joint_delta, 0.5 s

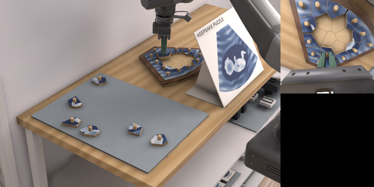R joints 12 68 47 0 65 -49, 719 -204 44, 0 0 -100, -60 80 0, 10. Torso joints 456. Base. Camera -273 1090 874, 55 -64 -53, -76 -65 1

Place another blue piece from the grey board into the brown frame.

R499515487500497501490 B500500500
